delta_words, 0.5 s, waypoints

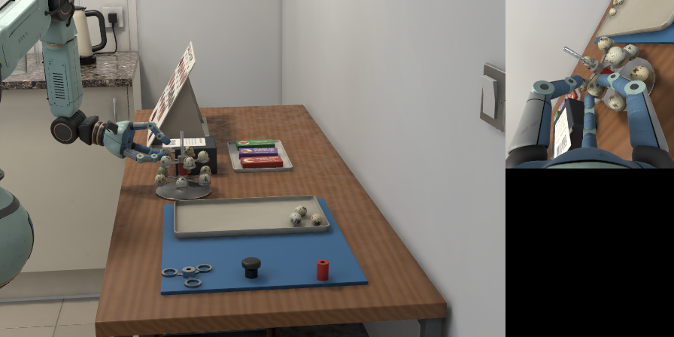R -227 534 1861, 96 20 -20, -21 98 -6, 28, tips 0 -20 146, 20 11 146, -20 11 146. Base. Camera 637, 0 30 95, 100 1 0

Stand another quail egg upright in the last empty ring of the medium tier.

R right 0 tipaway 1 tipright 1 open 15t500492500i506504500m495504500 B500500500
